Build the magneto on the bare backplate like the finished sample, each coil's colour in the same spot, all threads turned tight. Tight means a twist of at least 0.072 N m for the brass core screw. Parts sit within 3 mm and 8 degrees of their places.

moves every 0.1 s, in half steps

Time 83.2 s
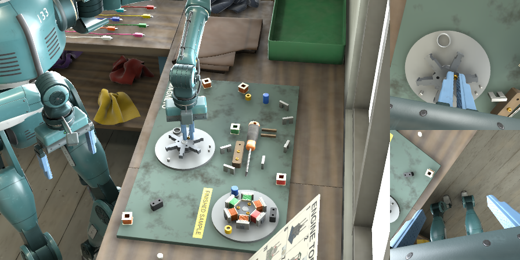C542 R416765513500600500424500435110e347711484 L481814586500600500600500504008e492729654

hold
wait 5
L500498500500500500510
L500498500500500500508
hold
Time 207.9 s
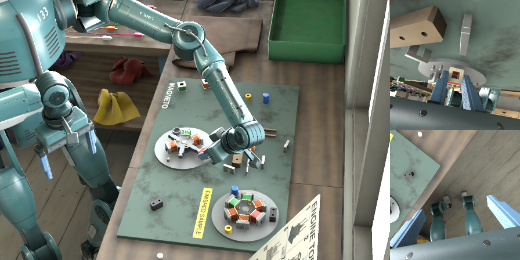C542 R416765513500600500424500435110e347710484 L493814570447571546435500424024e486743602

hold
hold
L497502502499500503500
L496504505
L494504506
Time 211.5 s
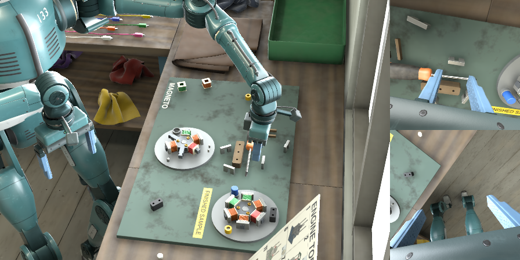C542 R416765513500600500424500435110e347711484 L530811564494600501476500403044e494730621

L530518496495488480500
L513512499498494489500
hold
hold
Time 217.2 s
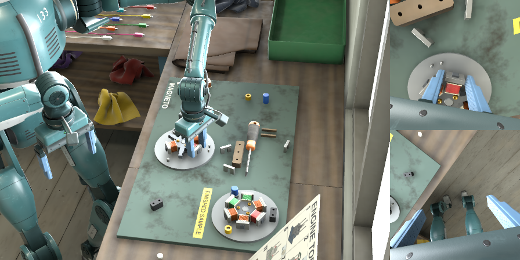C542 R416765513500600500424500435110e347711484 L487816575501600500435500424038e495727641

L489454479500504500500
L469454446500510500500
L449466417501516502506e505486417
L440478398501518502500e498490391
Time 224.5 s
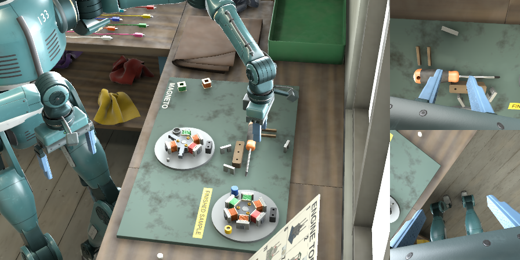C542 R416765513500600500424500435110e347712484 L534807579499600500463500407044e495726637

L596522500500516500500
L570530499500512500500
L542530500501508497500
L519520500
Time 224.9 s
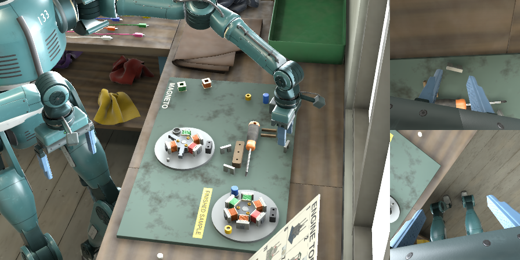C542 R416765513500600500424500435110e347711484 L549812578499600500455499411044e494734623

hold
hold
hold
L501516497501500502500
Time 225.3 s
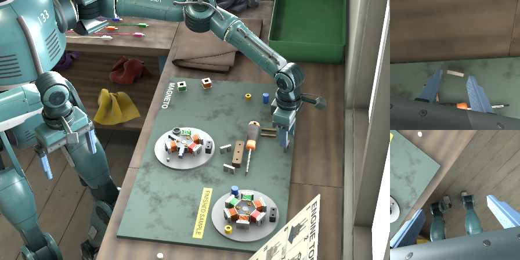C542 R416765513500600500424500435110e347711484 L550813578500600500455500411044e494735622

L499530498
L499536498499500503500
L500530500498500501460
L498520501500500500460
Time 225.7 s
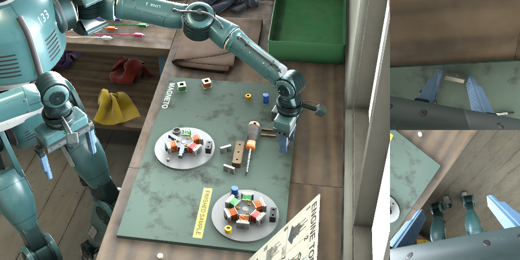C542 R416765513500600500424500435110e347711484 L550819578498600500455499411044e493739618

L500508500502500499460
L500500500500500500464
hold
hold
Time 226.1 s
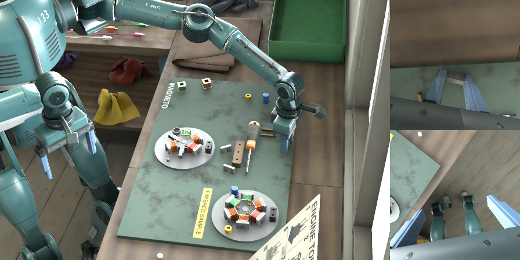C542 R416765513500600500424500435110e347711484 L550820578499600500455499411031e492740618

L500496500
L496482500500504500500
L488466503500512500500
L468456508500524500500e515450559
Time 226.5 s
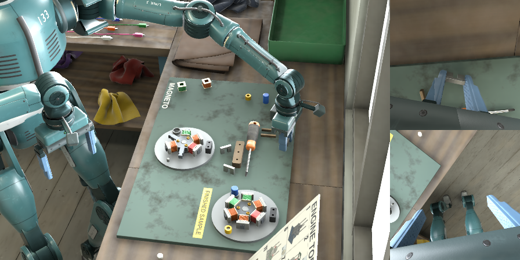C542 R416765513500600500424500435110e347711484 L549816578499600500451499413031e493737622

L445456513500534500500
L422462518500542500500
L404468524501548502500
L392474527501552502500
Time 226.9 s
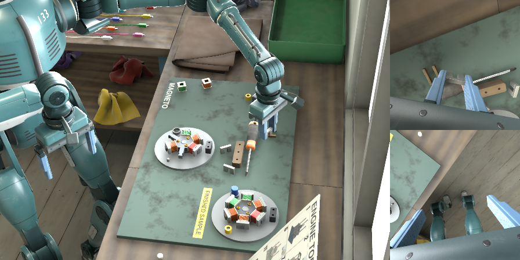C542 R416765513500600500424500435110e347711484 L534808582500600501429500430031e495727640

L386480525501554502500
L386486525500554500500
L385490526499556503500
L386494528499556503500e484496554
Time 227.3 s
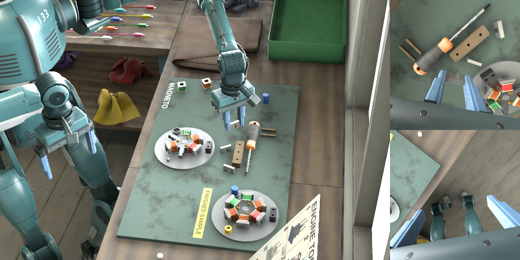C542 R416765513500600500424500435110e347711484 L510805588500600500407500463031e492725656

L387498527501556502500e486498546
L391506525500554500500e487502536
L397512523500552500500e490508525
L418516520501544502500e495504515
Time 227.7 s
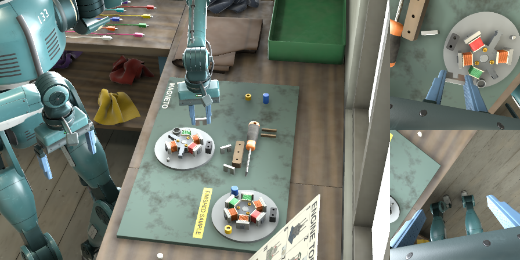C542 R416765513500600500424500435110e347711484 L488806593501600500400501501031e489725664

L445522513501534502500
L471520506499520503500
L488512503498510501500
hold
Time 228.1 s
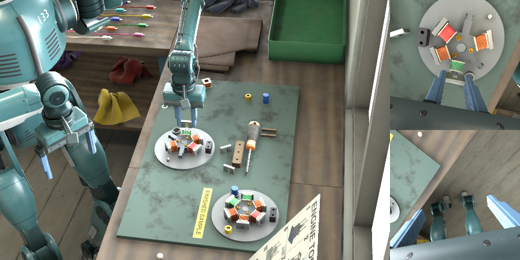C542 R416765513500600500424500435110e347711484 L480809595500600500402500518031e488726664

hold
hold
L500502500502498499500
L500504500
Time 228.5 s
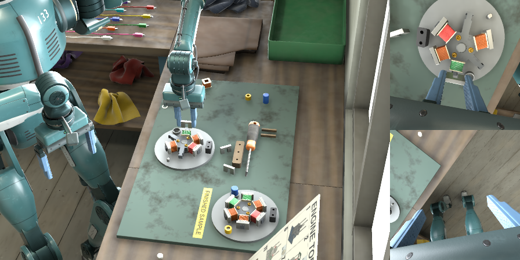C542 R416765513500600500424500435110e347711484 L480810595501600500402500518031e488726664

L500506500
L500506500
L501508502
L501508502
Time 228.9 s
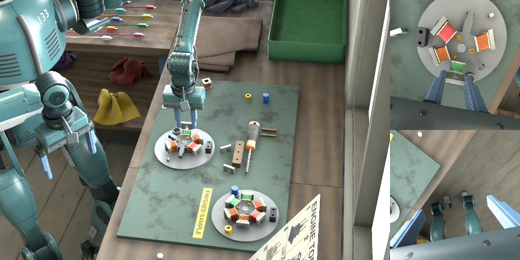C542 R416765513500600500424500435110e347711484 L480811595500600500402500518031e489727664

L500508500
L500508500
L499506498
L499506498
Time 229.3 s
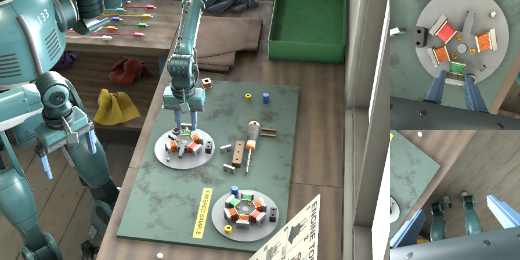C542 R416765513500600500424500435110e347711484 L480813595501600500402501518031e489727663

L499510498
L500516500
L500518500501500502500
L498516501
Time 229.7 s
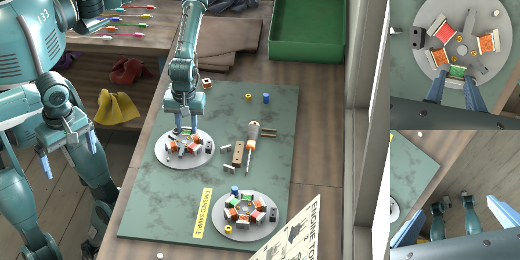C542 R416765513500600500424500435110e347711484 L480816595500600501402500518031e490728662

L500510500
hold
hold
L500502500500500500510
L500502500500500500507
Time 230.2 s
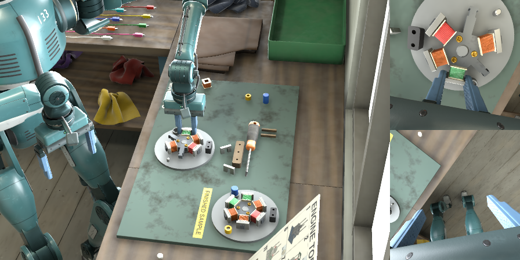C542 R416765513500600500424500435110e347711484 L480817595500600501402500518032e490728661

hold
hold
L500496500
L500484500
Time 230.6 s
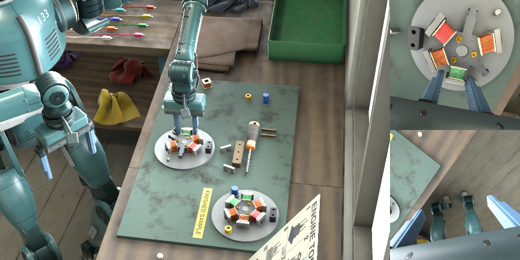C542 R416765513500600500424500435110e347711484 L480816595500600501402500518038e490728661

L502470503502500499500
L512464509517502497500
L525464518534502493500
L532468522541504491500
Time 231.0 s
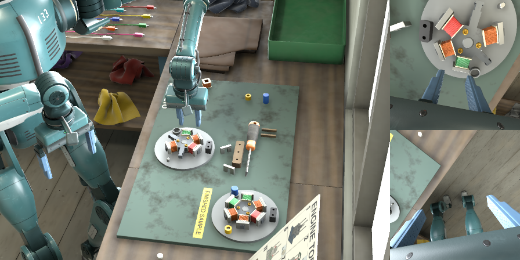C542 R416765513500600500424500435110e347711484 L484809598503599516402500519038e491726659

Re500500500 L532472522541504491500e517482443
L526480519534504493500
L517488513525504494500
L509496506514502496500
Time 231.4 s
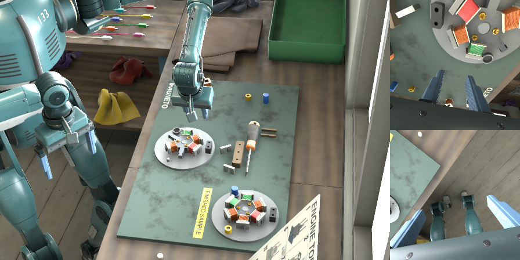C542 R416765513500600500424500435110e347711484 L488805601508593537402500522038e493724649

hold
hold
hold
B500499504
B502496514
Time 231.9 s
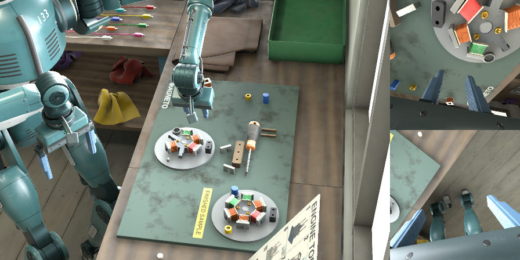C542 R416765514500600500424500435110e347711484 L488805602509592538402500522038e493724648

B503491530
B505486545
B507483558
B508481567
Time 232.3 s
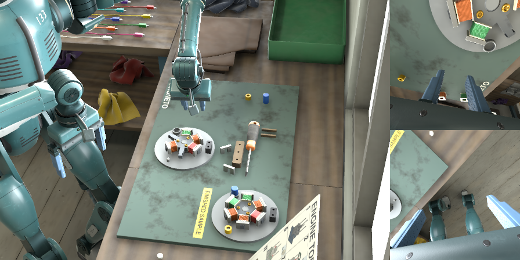C542 R424765515500600500432500426110e359711478 L485805611504592538401501510038e485724658

B509479573
B509478574
B509479571
L500500500 B508481565
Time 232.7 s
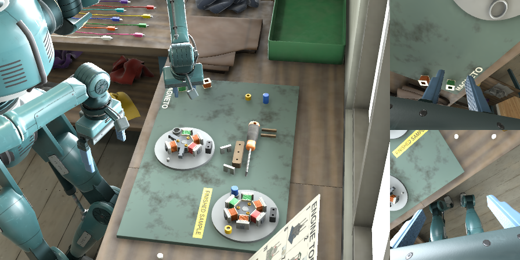C542 R438765521500600500449500414110e382711470 L477805628496592538401501489038e467724673

B506484556
B505488543
B503492527
B501496512
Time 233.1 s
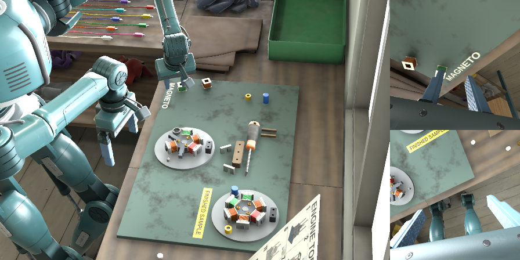C542 R446765526500600500461500408110e397711468 L471805637491592537403500476038e455724681

hold
hold
hold
hold
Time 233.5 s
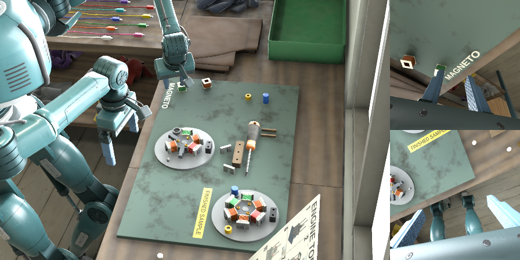C542 R446765526500600500461500408110e398711468 L471805637491592537403500476038e454724681

hold
R489504486 L504504507511502503500
R478508469 L512510516522504505500
R466514445 L521516527536504509500
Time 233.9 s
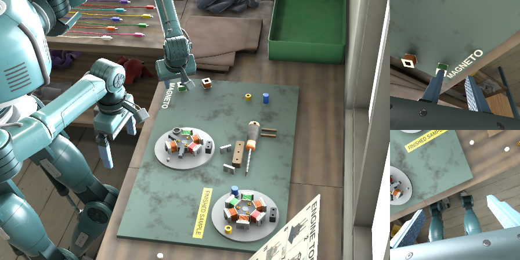C542 R443766523500600500461500408110e395712466 L472806639490589544403500477038e456724678

R455516431 L525520534543506509500
R445520419 L523520533540506508500
R440522410 L516516526532506506500
R438522407 L508510516518502503500
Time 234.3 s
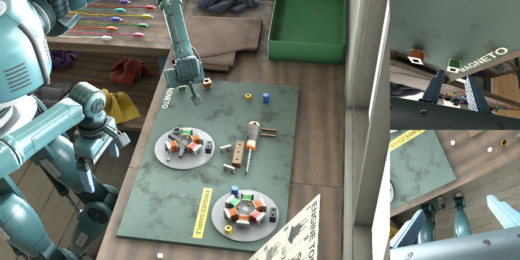C542 R433770507500600500461500408110e378716456 L476810645487573567402500481038e463728666

R438522407e393514467 L502504508507500500500
R436522408
R439520408
R443520415
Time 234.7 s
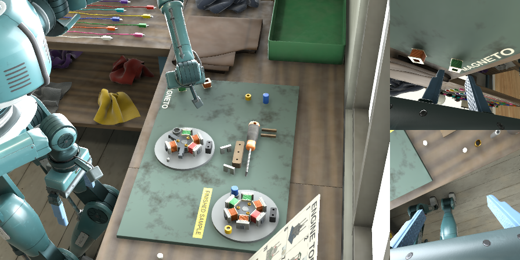C542 R420774487500600500462500408110e354720450 L476811646487571570402501481038e464728665

R449518425
R463514443
R476508461
R488504481
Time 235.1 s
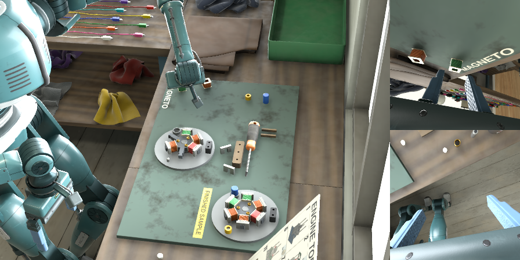C542 R411777475500600500462500408110e340723450 L476811646487571569402501481038e464728665

R496502493
hold
hold
L499510506501502502500
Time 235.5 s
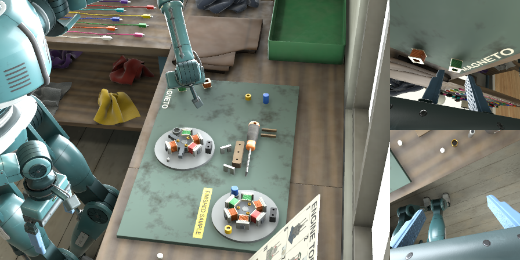C542 R411778474500600500461500408110e340723450 L477811646487571569402501481038e464728665

L497520514
L496528521
L496528524
L496524521
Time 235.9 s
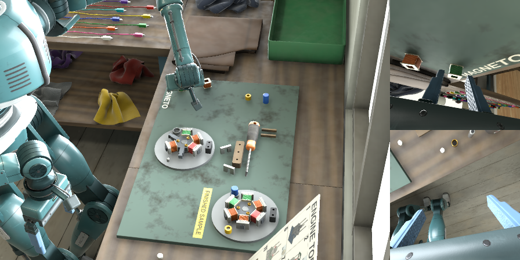C542 R411778474500600500461500408110e340723450 L476816650487570570402500481038e463731666

L496516517500500500462
L496510509
hold
L500500500
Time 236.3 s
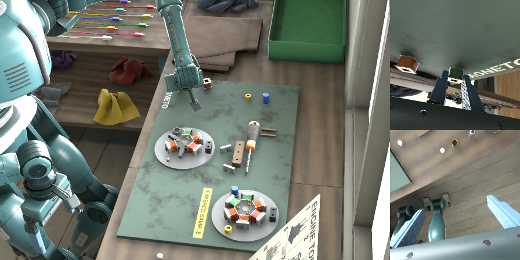C542 R411778474500600500461500408110e340723450 L475818652487570570402500481024e463732667

L500498500
L500486496493496500500
L496474486483492496500e488478526
L488472465467486492500e476474545
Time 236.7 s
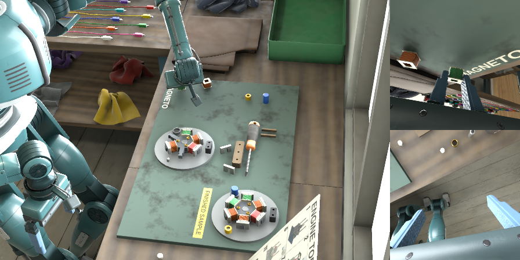C542 R411778474500600500461500408110e340723450 L475815650486576563403500478024e461729670

L478476445452478487500e466476559
L472482428442474482500
L471486415437472478500
R500498500 L472490409437470473500
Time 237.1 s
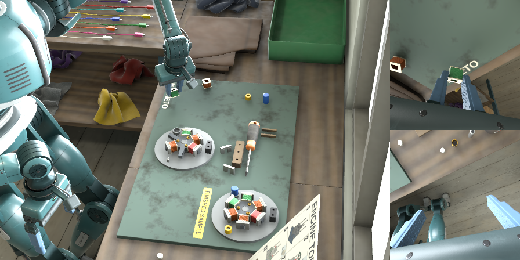C542 R411778474500600500461500408110e340723450 L469811634490597524409501460024e453726683

L474492408437470470500
L477494409440472467500
L479496409441472466500
L483500414446474465500
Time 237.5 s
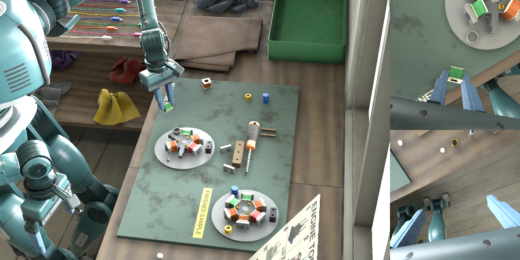C542 R411777474500600500461500408110e340723450 L465810616513598483419501441024e443728692

L484502421452474464500
L487506426456476463500
L490510431459478464500e508552486
L496514439464482468500e506566480
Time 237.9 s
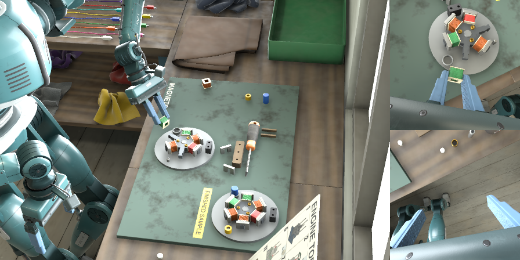C542 R411777474500600500461500408110e340723450 L463812601542582460431500428024e443735692

L502520454472484473500e505566478
L507520470481490481500
L505514485491494489500
hold
